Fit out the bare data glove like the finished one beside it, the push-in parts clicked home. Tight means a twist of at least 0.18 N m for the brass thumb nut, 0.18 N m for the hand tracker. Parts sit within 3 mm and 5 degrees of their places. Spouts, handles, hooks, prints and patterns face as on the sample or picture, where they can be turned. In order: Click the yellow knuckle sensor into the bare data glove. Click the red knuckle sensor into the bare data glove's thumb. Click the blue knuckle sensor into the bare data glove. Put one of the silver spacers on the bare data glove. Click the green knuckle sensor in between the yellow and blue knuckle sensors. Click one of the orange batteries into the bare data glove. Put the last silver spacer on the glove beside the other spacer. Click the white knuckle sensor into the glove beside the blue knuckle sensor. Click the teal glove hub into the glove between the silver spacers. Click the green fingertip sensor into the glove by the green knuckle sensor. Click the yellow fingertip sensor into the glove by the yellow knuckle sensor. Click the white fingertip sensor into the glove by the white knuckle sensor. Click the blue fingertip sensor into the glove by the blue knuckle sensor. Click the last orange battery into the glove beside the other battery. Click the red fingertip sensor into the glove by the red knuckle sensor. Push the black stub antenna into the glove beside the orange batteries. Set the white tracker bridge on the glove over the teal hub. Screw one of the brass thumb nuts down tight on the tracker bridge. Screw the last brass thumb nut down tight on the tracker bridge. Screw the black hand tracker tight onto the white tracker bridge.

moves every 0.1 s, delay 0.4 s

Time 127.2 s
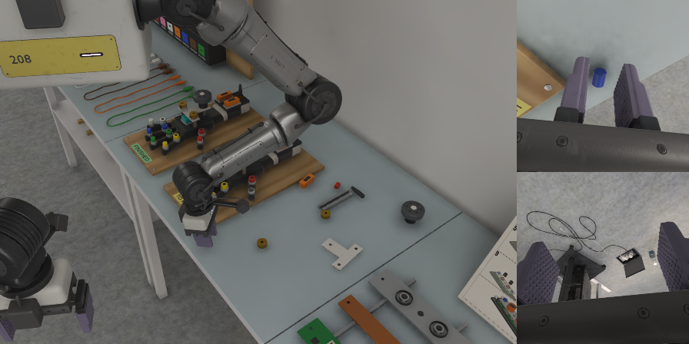C542 R425657348501600500599499510094e347620372 L467731451518598496478500402026e527659489

L496493500493500471500e456520514
L496494500495500474500e447515537
L497499502496499479500e452510538
L499504503498500485500e466505524
L500504500498501492500e483503509
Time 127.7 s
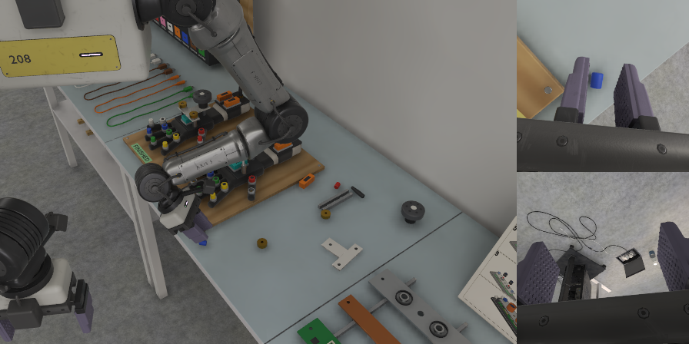C542 R425657348500600500599500510094e347620372 L466727451565575485478499402026e508671490

hold
hold
hold
L501507500500499500500e493500505
L501513501e487500510
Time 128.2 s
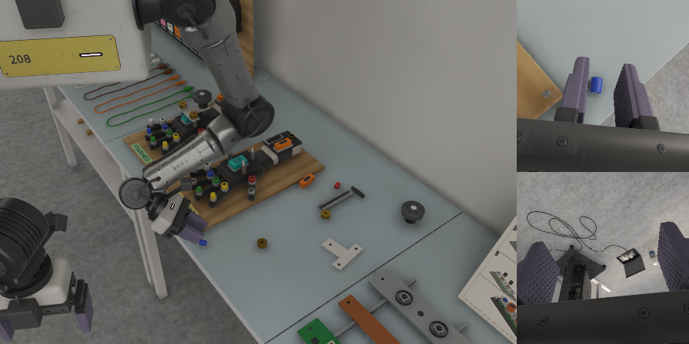C542 R425657348500600500599500510094e347620372 L465728451580557482478500402026e493674501

L500516502e486500510
L500514502500499500500e489500506
L501509500e493500503
hold
hold
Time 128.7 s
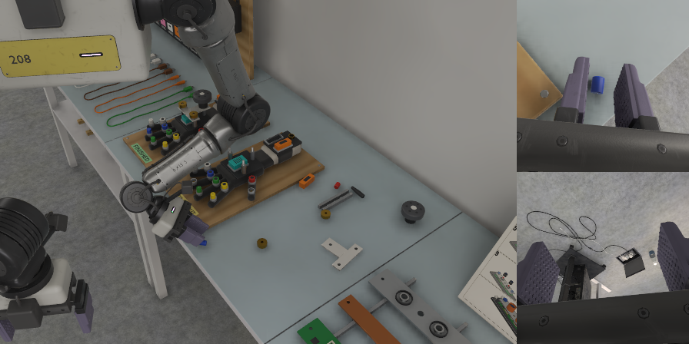C542 R425657348500600500599500510094e347620372 L465732452580557483479500402026e489674504

L500500500500500500474
hold
L500500500
hold
hold
hold
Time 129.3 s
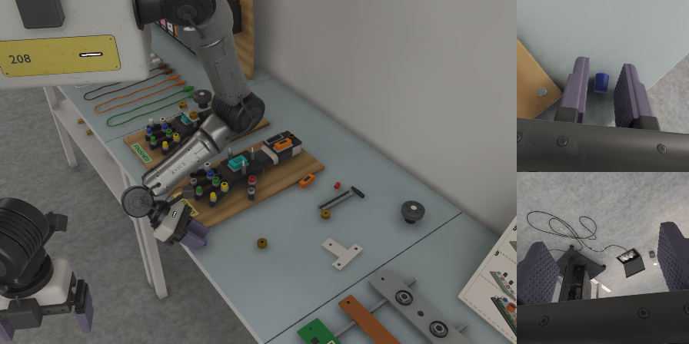C542 R425657348500600500599500510094e347620372 L465734452580557484480500402026e487674505

hold
hold
L499488501501501501500e501497509
L499478503501504504500e502491521
L496475510504514511500e513481535
L494480516506524518500e532473533
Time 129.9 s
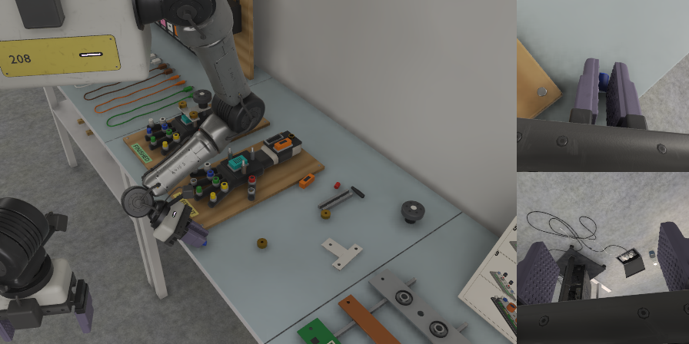C542 R425657348500600500599500510094e347620372 L465734452580557484480500402011e487674505

L491487521510531523500
L491493522513533524500
L490496524516533523500
L489496526519532521500
L489495528521532518500
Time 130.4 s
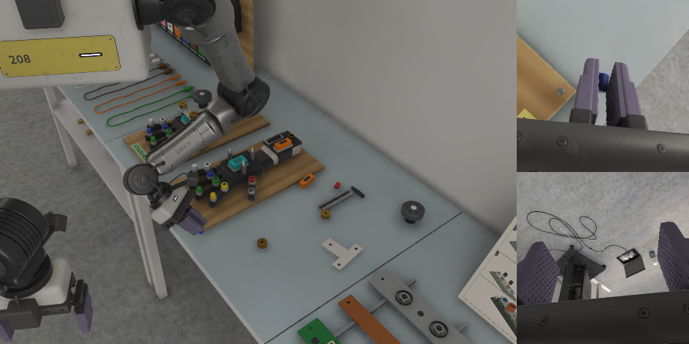C542 R425657348500600500599500510094e347620372 L463725457563572471458501409011e499664517

L490495528523533516500
L492494529525533513500
L493494529527533510500
L494493530528533506500
L494493530529533503500
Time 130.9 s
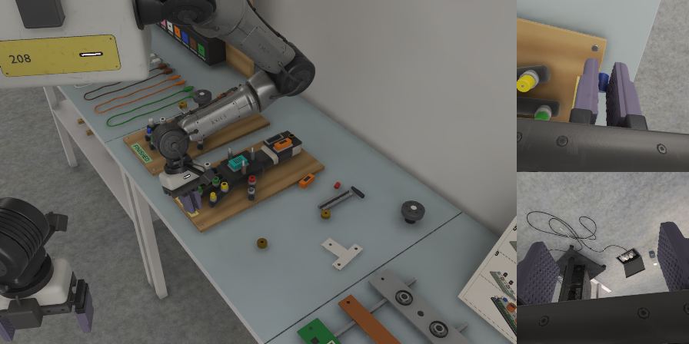C542 R425657348501600500599499510094e347620372 L459722468519595474418501443011e519653515

L495492530529533500500
L497494530528533497500e487523474
L499501528527532494500
L500510524524529492500
L499519516516520493500
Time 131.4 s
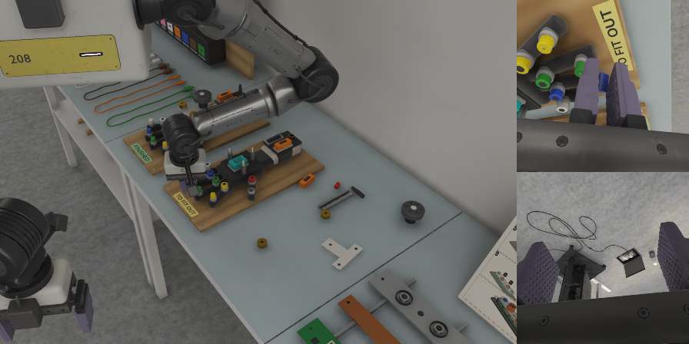C542 R425657348500600500599500510094e347620372 L455718485501598521400501504011e529653500

L500523507508510496500
L501516502
hold
L500501500
hold
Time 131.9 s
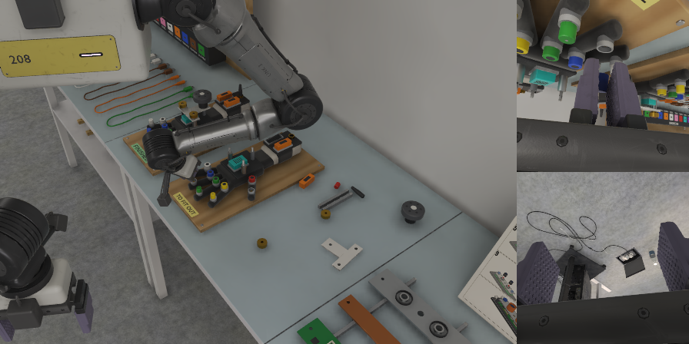C542 R425657348500600500599500510094e347620372 L454722497527583549412500548011e519664492

hold
L500503499
L500506500
L500507500
L500506500
L501507501
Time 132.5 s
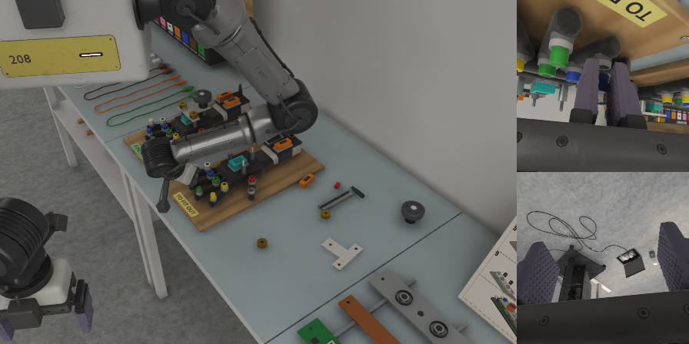C542 R425657348500600500599500510094e347620372 L455725497528582550413500549011e518665492

L501510502
L501510503
L502512503
L502512504
L502511503
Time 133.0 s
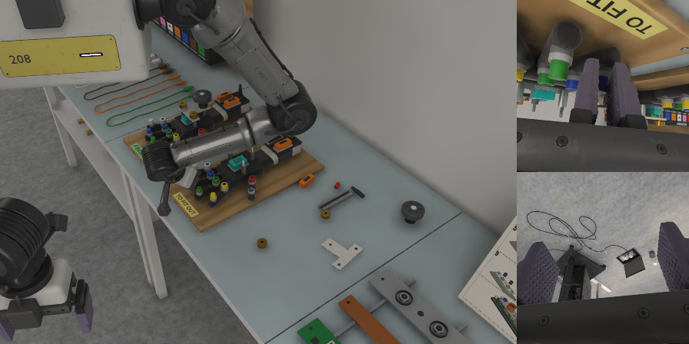C542 R425657348500600500599500510094e347620372 L455728497528582550413500549011e518665491

L501506502
L501502501
L500501501
hold
hold
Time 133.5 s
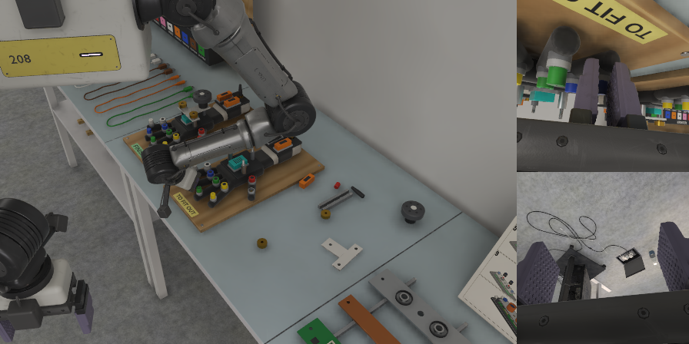C542 R425657348501600500599499510094e347620372 L455728497528581551413499549012e517665491

hold
L500500501
L500499500
hold
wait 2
L500499500500500500510
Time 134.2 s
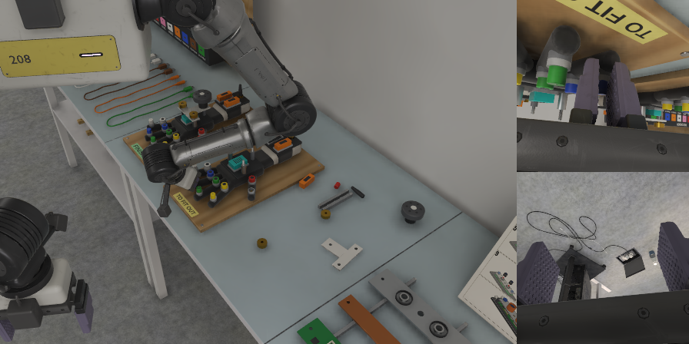C542 R425657348500600500599500510094e347620372 L455728497528582550413500549011e518665491

L500499500500500500508
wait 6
L500488500
L503475500499499500500e508493506
L514464501497493501500
L529461503495486502500
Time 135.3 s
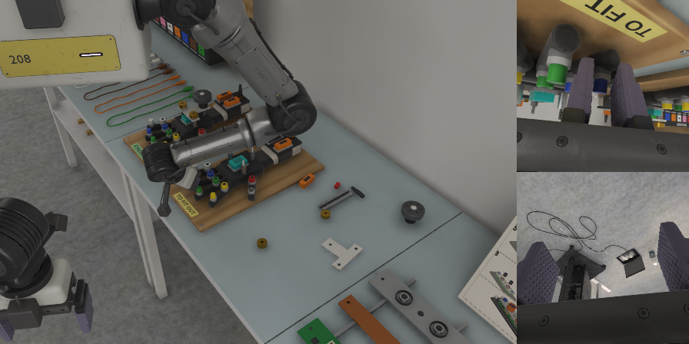C542 R425657348500600500599500510094e347620372 L455728497528582550413500549019e518665491

L546471505491479503500
L557486505488473503540
L563497505487470502540
L565501504486470501540
L565503503485470500538
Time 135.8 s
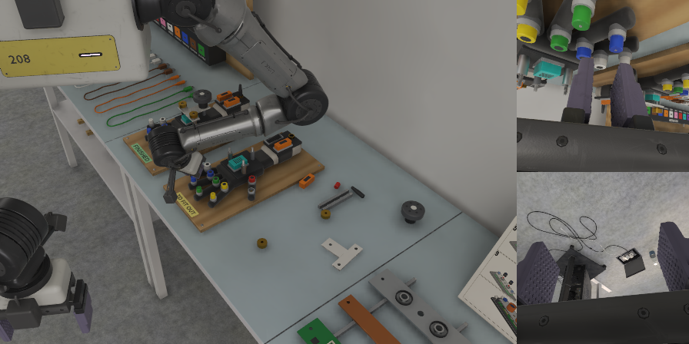C542 R425657348500600500599500510094e347620372 L462714497519585549407500537019e533651495

L564503503485470499500
L562502503487471498500
L560501503488472497500
L557502503489473496500
L555504503490475495500
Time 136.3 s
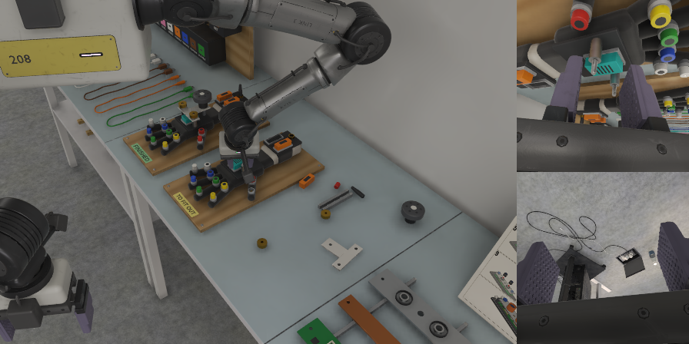C542 R425657348501600500599499510094e347620372 L491713499498594533400501491042e554617493

L551511503491476494500
L546525503492478494500
L536535503494483494500
L520535501497490496500
L508526499
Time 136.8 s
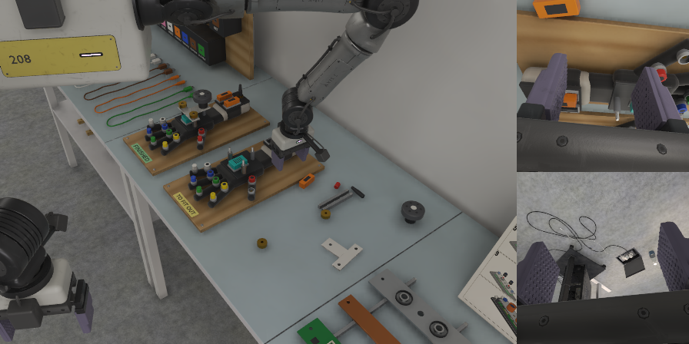C542 R425657348501600500599499510094e347620372 L524714501494600508418500443062e560595483

L502513499499499499500
hold
hold
hold
L499507500
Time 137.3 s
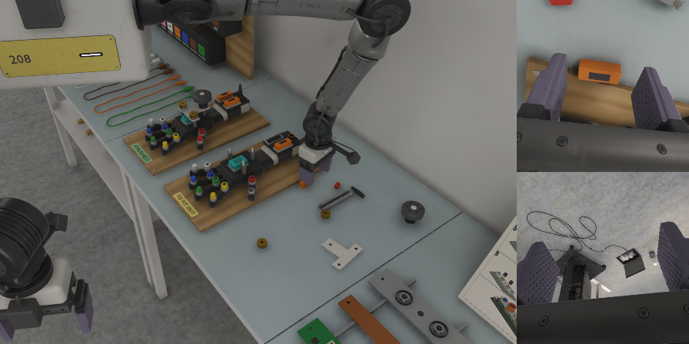C542 R425657348500600500599500510094e347620372 L537729501500600501432500427062e558604490

L499514500
L498518500
L499516500500499500500
L500510500
hold
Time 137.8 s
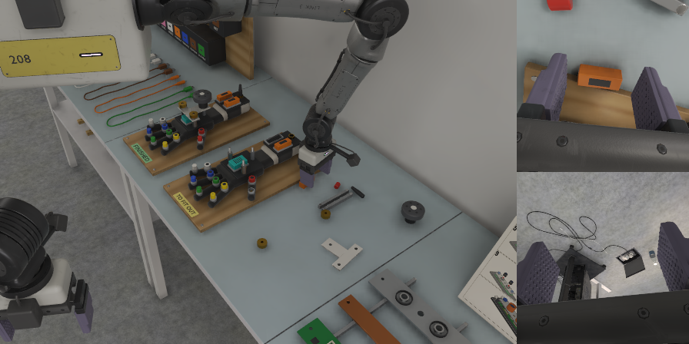C542 R425657348501600500599499510094e347620372 L537730501501600500432500427062e557607491

L500500500
L500500500500500500460
L500500500500500500460
L500500500500500500460
hold
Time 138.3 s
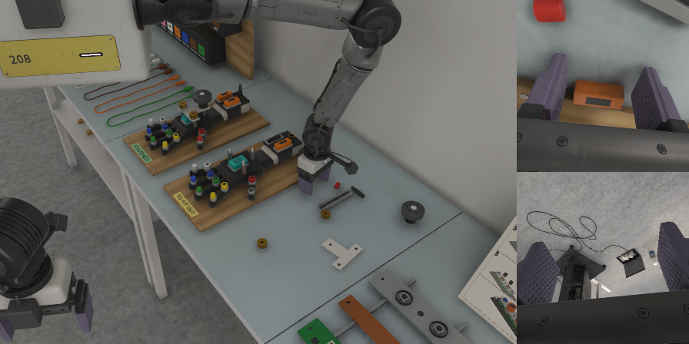C542 R425657348500600500599500510094e347620372 L537736501500600500432500426062e556611493

hold
L500500500500500500460
L500500500500500500460
L500500500500500500490
L500500500500500500490
L500500500500500500490
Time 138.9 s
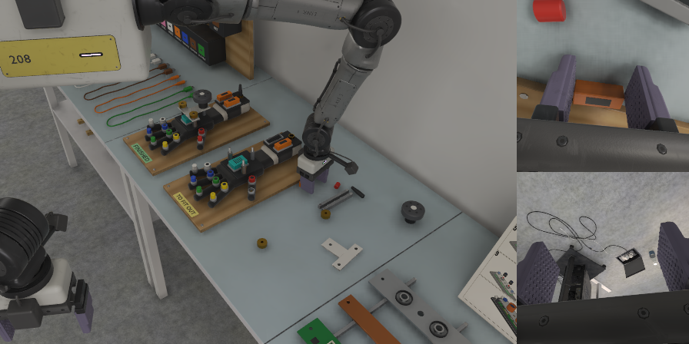C542 R425657348500600500599500510094e347620372 L537736501500600500432500426047e556611493

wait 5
L499492498500503500500
L496484495500509500500
L491485486500521500500
L486491478500533500500
L481497473500541500500
L481500472500544500500
L481502472501543501500
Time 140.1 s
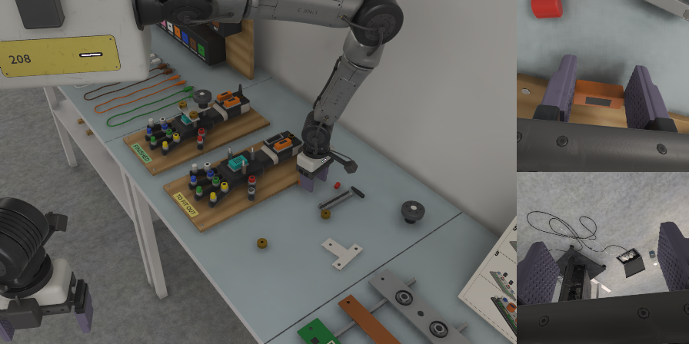C542 R425657348500600500599500510094e347620372 L536733501500600500429500430046e557608491

L483504474501539501500
L487507480500530500500
L492510488499520500500
L496510495500510500500
L499509498500504500500
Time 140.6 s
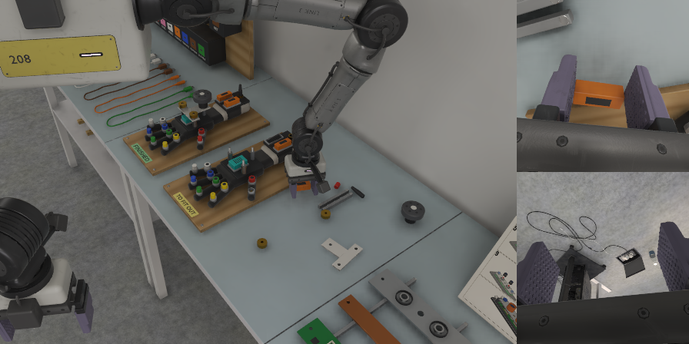C542 R425657348500600500599500510094e347620372 L526731487500600500400500497046e557610486

L500506500
L500503500
hold
hold
L500501500500500500515
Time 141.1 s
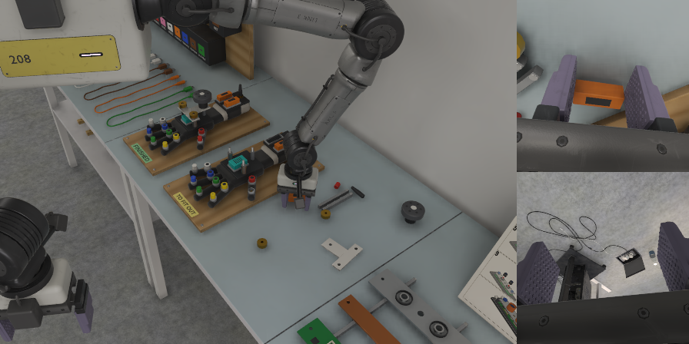C542 R425657348500600500599500510094e347620372 L523736482500600500402500522046e556615486

hold
hold
hold
hold
hold
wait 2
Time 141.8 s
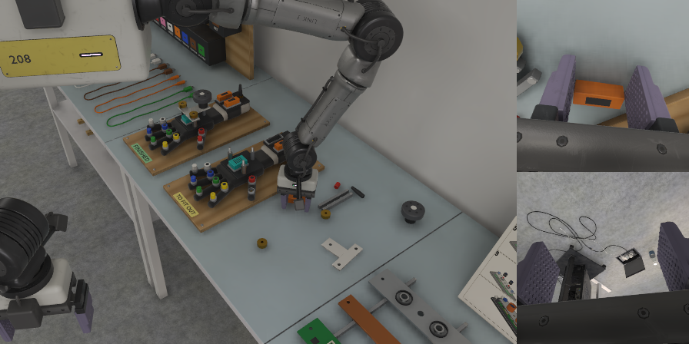C542 R425657348500600500599500510094e347620372 L523736482500600500402500522057e556615486

L500490501500496500500
L500482501500489500500
L502481503500475500500
L501488505500462500470
L501492507500454500500
L501494506500451500500
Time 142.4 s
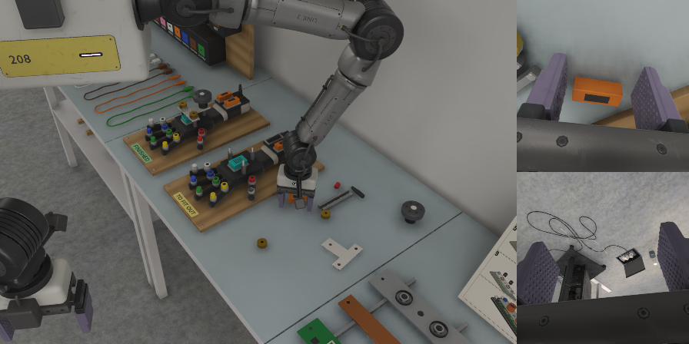C542 R425657348500600500599500510094e347620372 L523733482500600500401500515061e557612486

L501495506500449500500
L501495506500449500500
L501496507500451500500
L502498506500455500500
L501503504500465500500
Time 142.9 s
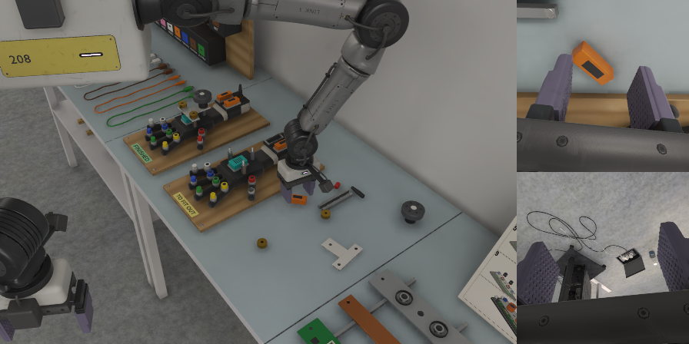C542 R425657348501600500599499510094e347620372 L524728485500600500419500442044e558607487

L500507502500476500500
L500506502500488500500
hold
hold
hold
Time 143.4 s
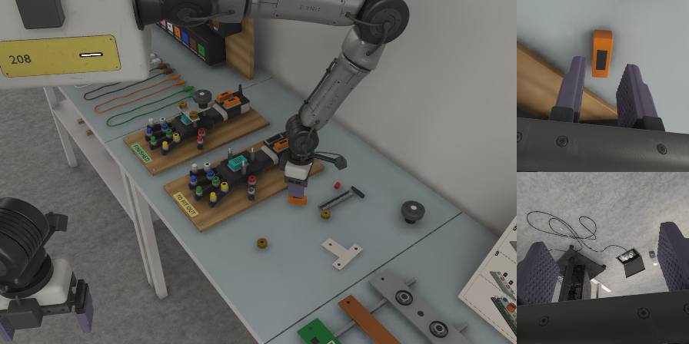C542 R425657348500600500599500510094e347620372 L524728488500600500475500403031e558607489

L499507500
L500514500
L499518500500501500500
L500516499
L500510499
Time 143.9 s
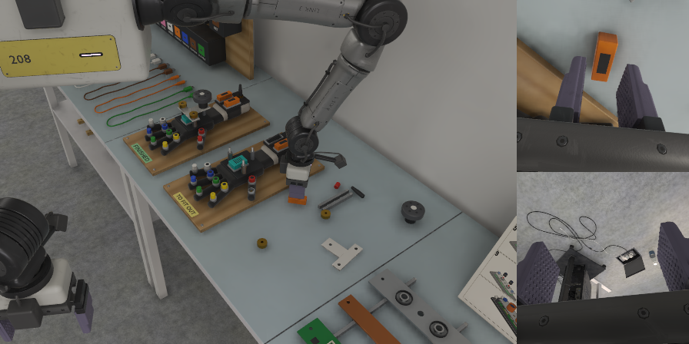C542 R425657348500600500599500510094e347620372 L525730488500600500478500402031e557608489

hold
L500500500
L500500500500500500468
hold
hold
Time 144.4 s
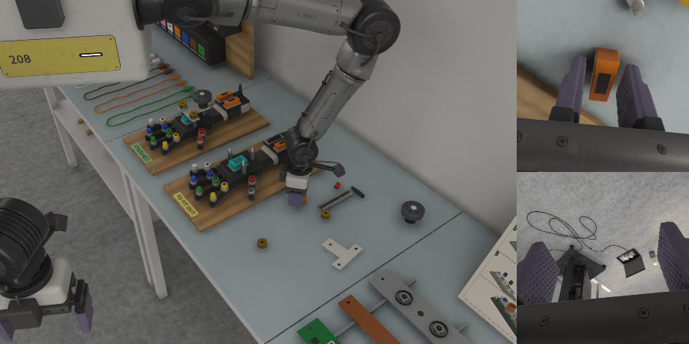C542 R425657348500600500599500510094e347620372 L524736488500600500477500403031e555614491

hold
hold
hold
hold
hold
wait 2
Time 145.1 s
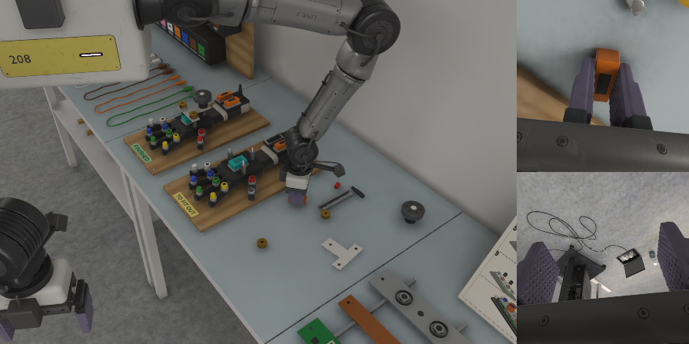C542 R425657348500600500599500510094e347620372 L525736488500600500477500403017e555614491

L500490501
L499479503500499500500
L497467512500494500500
L494463523500488500500
L489466537500482500500
L485474547500477500500
L483480553500474500500
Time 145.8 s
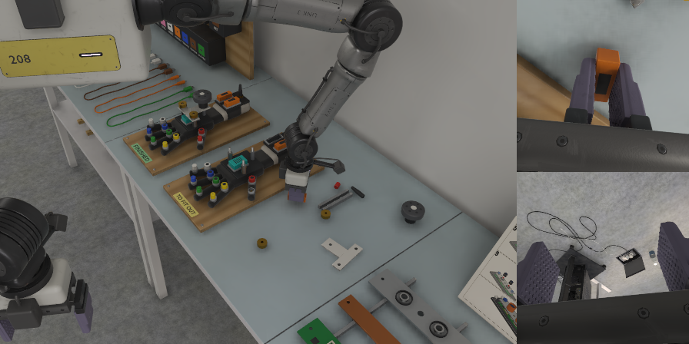C542 R425657348500600500599500510094e347620372 L524730489500600500478500402016e557608489

L483483554500472500500
L484484554500472500500
L484486554500473500500
L485496550500475500500e492514521
L487508543500478500500
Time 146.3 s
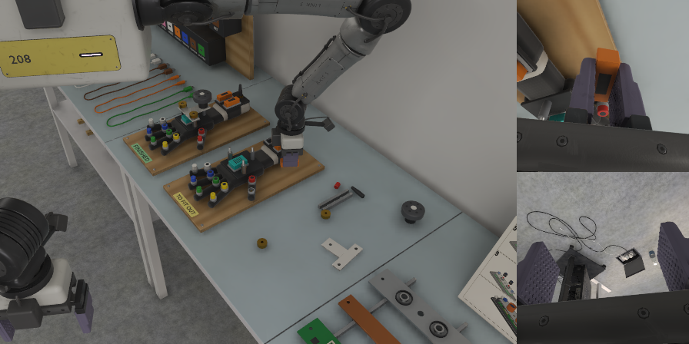C542 R425657348500600500599500510094e347620372 L519717507500600500510500400016e558601490

L491517526500485500500
L496519513500493500500
L500513503500498500500
hold
L500501500
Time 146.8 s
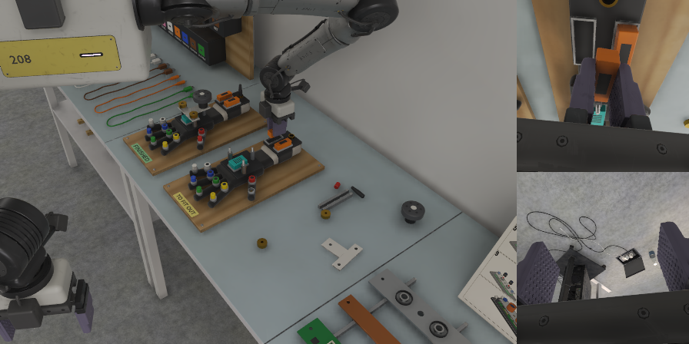C542 R425657348500600500599499510094e347620372 L511714534500600500555500416016e554608502

hold
hold
L501502499
L501505499
L501507499
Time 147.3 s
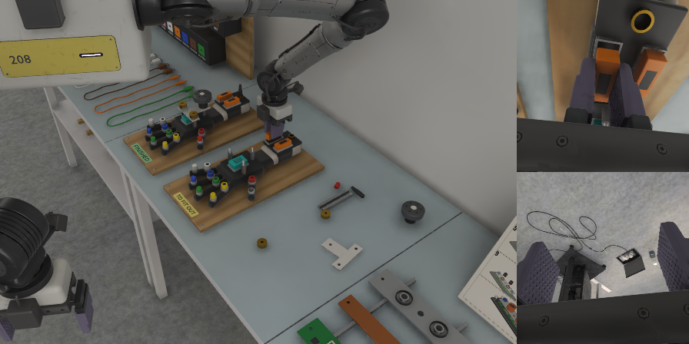C542 R425657348500600500599500510094e347620372 L510718536500600500558500418016e553610504

L500507500
L500507500
L500509500
L500511500
L500514500
